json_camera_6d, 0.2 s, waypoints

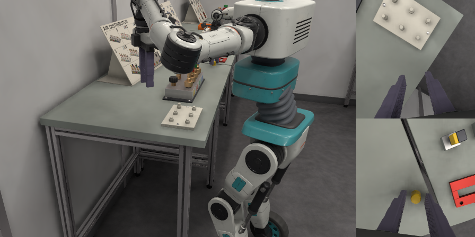R 207 -327 1871, -2 90 43, 69 -30 66, 38. L -104 -126 1095, -2 90 43, 44 39 -81, 40. Base. Camera 1390, 2 -90 -43
{"right": {"position": [0.207, -0.327, 1.871], "rotation": [-0.722, -0.310, 0.619, 0.692, -0.297, 0.658], "gripper": 0.038}, "left": {"position": [-0.104, -0.126, 1.095], "rotation": [0.898, -0.173, 0.404, 0.439, 0.395, -0.807], "gripper": 0.040}, "base": [0.000, 0.000, 0.000]}

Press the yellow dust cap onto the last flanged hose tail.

{"right": {"position": [0.207, -0.323, 1.874], "rotation": [-0.722, -0.313, 0.618, 0.692, -0.297, 0.658], "gripper": 0.038}, "left": {"position": [-0.104, -0.126, 1.096], "rotation": [0.898, -0.173, 0.404, 0.439, 0.395, -0.807], "gripper": 0.040}, "base": [0.000, 0.000, 0.000]}
